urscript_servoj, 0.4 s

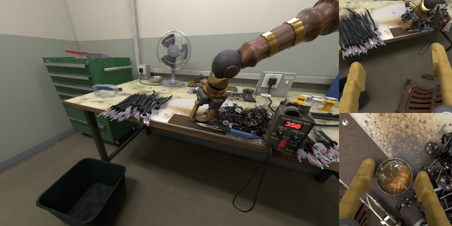R joints 105 56 50 112 59 54 81, 494 -315 788, 39 -8 -92, -20 -98 0, 63. L joints 159 49 20 123 13 -27 116, 430 142 1073, 28 -83 -49, -80 -48 35, 100. Torso joints 330. Camera 172 -36 1004, 82 -35 -45, -39 -92 1
servoj([1.8314, 0.9690, 0.8659, 1.9571, 1.0381, 0.9350, 1.4211]) # right
rq_move(94) # right
servoj([2.7698, 0.8629, 0.3479, 2.1404, 0.2305, -0.4754, 2.0239]) # left
rq_move(0) # left
set_torso([0.330])

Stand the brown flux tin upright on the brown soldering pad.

servoj([1.8210, 0.9693, 0.8689, 1.9534, 1.0280, 0.9297, 1.4242]) # right
servoj([2.7670, 0.8636, 0.3487, 2.1404, 0.2302, -0.4745, 2.0225]) # left
